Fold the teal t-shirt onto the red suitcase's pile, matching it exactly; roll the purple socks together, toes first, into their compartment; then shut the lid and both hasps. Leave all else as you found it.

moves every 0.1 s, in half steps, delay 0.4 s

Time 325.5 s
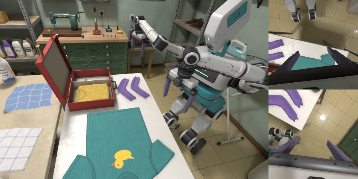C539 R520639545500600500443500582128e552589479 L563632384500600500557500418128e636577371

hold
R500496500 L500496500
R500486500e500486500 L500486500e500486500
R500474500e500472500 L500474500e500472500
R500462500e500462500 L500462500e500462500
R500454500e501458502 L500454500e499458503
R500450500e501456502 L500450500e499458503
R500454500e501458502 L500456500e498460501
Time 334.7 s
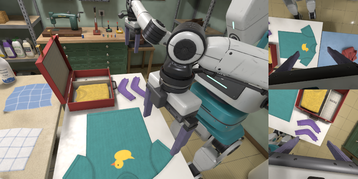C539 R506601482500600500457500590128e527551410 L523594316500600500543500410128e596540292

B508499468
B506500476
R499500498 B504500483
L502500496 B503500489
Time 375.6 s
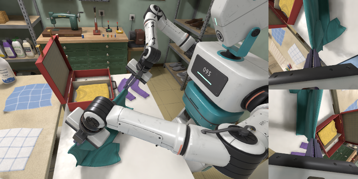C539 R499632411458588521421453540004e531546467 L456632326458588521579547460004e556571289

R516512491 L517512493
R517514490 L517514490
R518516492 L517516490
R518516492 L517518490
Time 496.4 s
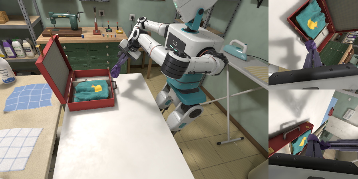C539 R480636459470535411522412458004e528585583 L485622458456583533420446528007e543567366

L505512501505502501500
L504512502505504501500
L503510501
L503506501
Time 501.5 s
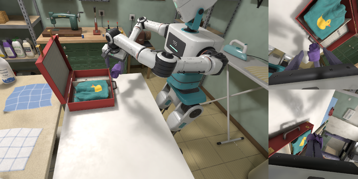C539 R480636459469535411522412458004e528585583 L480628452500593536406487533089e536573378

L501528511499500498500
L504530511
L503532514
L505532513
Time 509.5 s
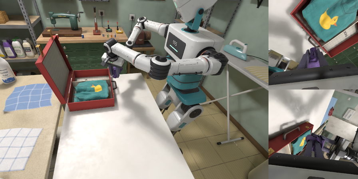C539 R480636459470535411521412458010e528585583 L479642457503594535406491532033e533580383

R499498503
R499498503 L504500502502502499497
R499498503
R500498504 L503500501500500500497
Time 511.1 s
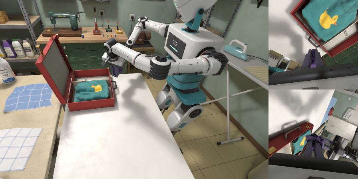C539 R481635461469535411521412458010e530585585 L480642457503594535406491533015e533580383

hold
hold
hold
R502498503
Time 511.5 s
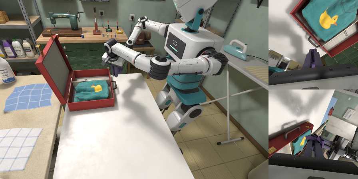C539 R481635461469535411521412458010e530585585 L480642457503594535406491533010e533580383

R503496505501498502500
R504496507
R504498507499500503500
R502498508499500503500
R502496508501498502500
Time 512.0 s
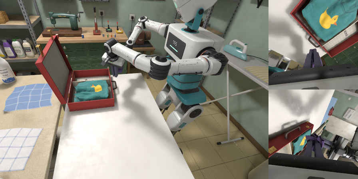C539 R481635461469535411522412458010e531585585 L480642457503594535406491533007e533580383

R504496507501498502500
R504496507
R504498507501500502500
R502496508502498503500
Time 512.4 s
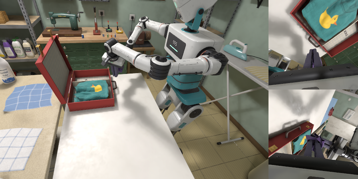C539 R481634463469534411524412458010e532585586 L480642457503594535406491533007e533580383

R502496508
R502496508
R502498503
hold
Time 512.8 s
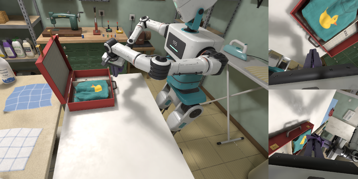C539 R482634464469535411525413457010e534584587 L480642457503594535406491533006e533580383

hold
hold
hold
hold
R500500500501500502495
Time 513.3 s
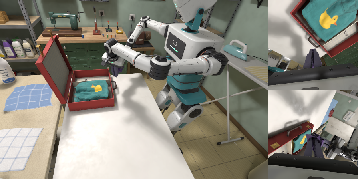C539 R482633465469535411526413457010e535584588 L480642457503594535406491533006e533580383

R500500500501500502495
R502498499498500501495
hold
R501500502
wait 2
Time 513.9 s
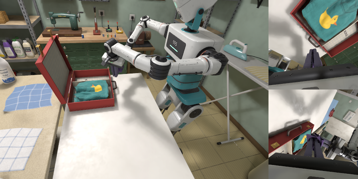C539 R482633465469535411527414457004e535584588 L480642457503594535406491533006e533580383

R500500500500500500490
hold
hold
hold
hold
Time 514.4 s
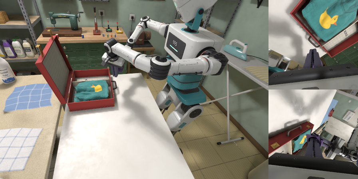C539 R483633465469534411527414458004e535585589 L480642457503594535406491533006e533580383

hold
L500500500500500500504
hold
L500500500500500500514
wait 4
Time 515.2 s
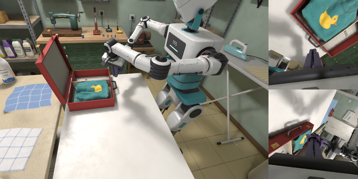C539 R483633465469534411527413458004e535585588 L480642457503594535406491533010e533580383

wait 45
L500500500500500500510
hold
hold
hold
hold
hold
L500500500500500500515
L501498502
L502498503500500500515
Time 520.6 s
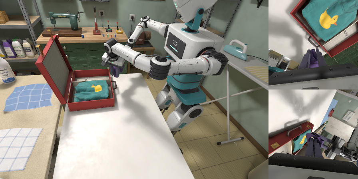C539 R483633465469534411527413458004e535585589 L480642457503594535406491533030e533580383

L503498505
L503498505500500500515
L504496507
L506498506
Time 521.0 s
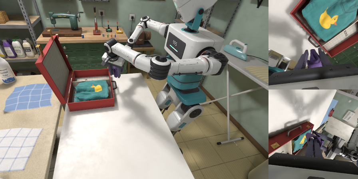C539 R483633465469534411527413458004e535585589 L480642457503594535406491533045e533580383

hold
L499500498
hold
hold
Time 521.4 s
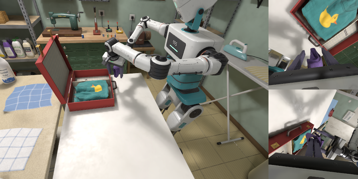C539 R483633465469534411527413458004e535585589 L481641459503594535406491533076e533580384

hold
L500498504
L502498508500500500497
L503496510
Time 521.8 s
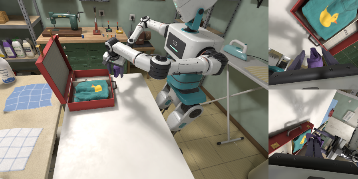C539 R483633465469534411527413458004e535585589 L481641459503594535406491533076e533580384

L503496510
L501496509
L501496509
L502496508
L502498508
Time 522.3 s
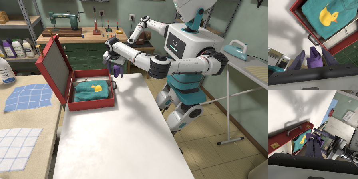C539 R483633465469534411527413458004e535585589 L481641460503594535406491533076e533579384

L501498506
L499500503500500500497
L500500500
hold
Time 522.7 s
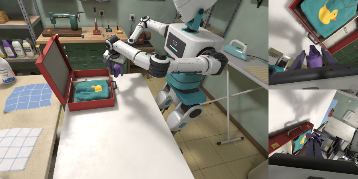C539 R483633465469534411527413458004e535585589 L482640462503594535406491533073e533579386

hold
hold
hold
hold
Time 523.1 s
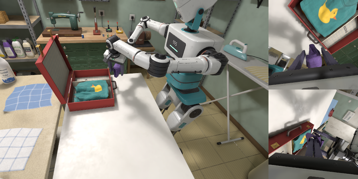C539 R483633465469534411527413458004e535585589 L482640463503594535406491533073e533579386

L500500500500500500496
hold
L500500500500500500496
hold
L500500500500500500496
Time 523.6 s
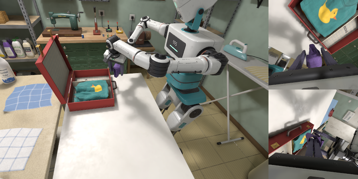C539 R483633465469534411527413458004e535585589 L482640463503594535406491533065e533579386

hold
L500500500500500500496
hold
L500500500500500500496
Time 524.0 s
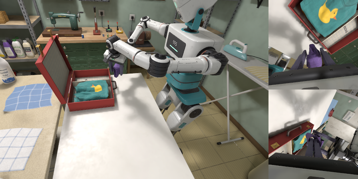C539 R483633465469534411527413458004e535585589 L482640463503594535406491533057e533579386

hold
L500500500500500500496
hold
L500500500500500500496
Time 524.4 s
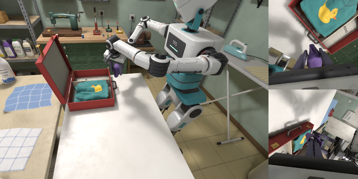C539 R483633465469534411527413458004e535585589 L482640463503594535406491533049e533579386

hold
L500500500500500500496
hold
L500500500500500500496
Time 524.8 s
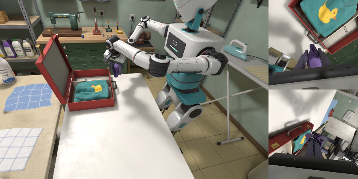C539 R483633465469534411527413458004e535585589 L482640463503594535406491533042e533579386

hold
L500500500500500500496
hold
L503500501500500500496
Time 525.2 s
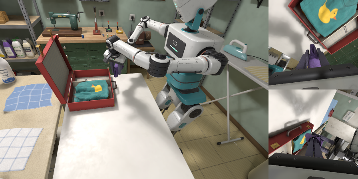C539 R483633465469534411527413458004e535585589 L482640463503594535406491533034e533579386

hold
L500500500500500500496
R497500499
L501500502500500500496
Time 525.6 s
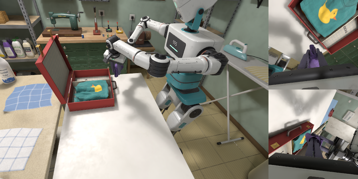C539 R483633465469534411527413458004e535585589 L481640463503594535406491533027e533579386

hold
L503498501500500500496
hold
L501500502502502499496
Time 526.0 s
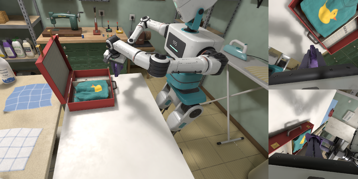C539 R483633466469534411527413458004e536585589 L481640463503594535406491532020e533579386

hold
L502500503500500500496
hold
L501498502500500500497
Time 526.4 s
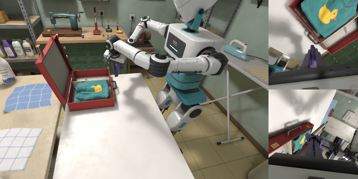C539 R483633466469534411527413458004e536585589 L482640463503594535406491532015e533579386

hold
L502498503500502500497
hold
L504500502500500500497
